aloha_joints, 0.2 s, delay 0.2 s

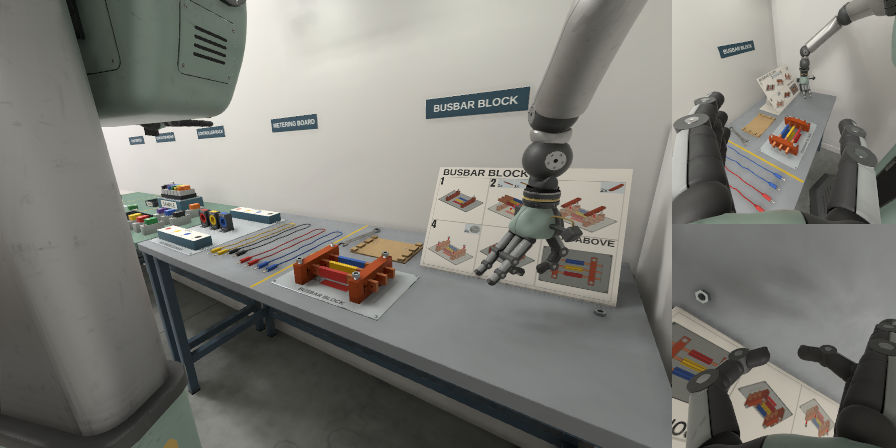R joints 63 84 -102 87 -51 -1 -19, 351 -590 81, 1 1 -100, -38 92 1, 29, tips 0 -24 129, 23 100 131, 0 22 131, -23 98 133. L joints -10 51 25 127 -68 40 131, 388 191 448, 14 -98 -15, -98 -12 -14, 126, tips 0 76 145, 23 -74 147, 0 -74 147, -23 -74 147. Torso joints 891. Base. Camera -295 -374 387, 92 27 -29, 26 -96 -7
[-0.183, 0.897, 0.439, 2.213, -1.185, 0.694, 2.294, 1.00, 0.000, 0.076, 0.145, 0.023, -0.074, 0.147, 0.000, -0.074, 0.147, -0.023, -0.074, 0.147, 1.094, 1.462, -1.775, 1.519, -0.882, -0.009, -0.338, 0.23, 0.000, -0.024, 0.129, 0.023, 0.100, 0.131, 0.000, 0.022, 0.131, -0.023, 0.098, 0.133, 0.891, 0.000, 0.000, 0.000]

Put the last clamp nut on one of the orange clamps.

[-0.182, 0.897, 0.438, 2.212, -1.185, 0.695, 2.294, 1.00, 0.000, 0.076, 0.145, 0.023, -0.074, 0.147, 0.000, -0.074, 0.147, -0.023, -0.074, 0.147, 1.057, 1.339, -1.894, 1.048, -0.760, 0.278, -0.431, 0.23, 0.000, -0.025, 0.129, 0.023, 0.102, 0.129, 0.000, 0.023, 0.131, -0.023, 0.102, 0.129, 0.891, 0.000, 0.000, 0.000]
